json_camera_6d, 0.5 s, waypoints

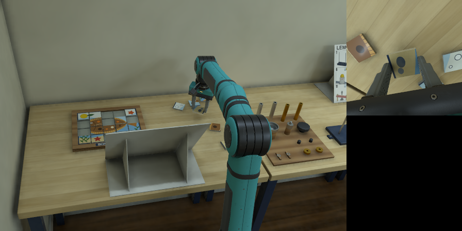R 122 -35 1616, -7 79 61, -94 -26 23, 50. Base. Camera 1010, 7 -79 -61
{"arm": {"position": [0.122, -0.035, 1.616], "rotation": [-0.345, 0.557, -0.756, -0.936, -0.263, 0.234], "gripper": 0.050}, "base": [0.000, 0.000, 0.000]}

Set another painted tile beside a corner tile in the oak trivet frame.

{"arm": {"position": [-0.056, 0.011, 1.535], "rotation": [-0.765, 0.349, -0.542, -0.641, -0.503, 0.580], "gripper": 0.040}, "base": [0.000, 0.000, 0.000]}
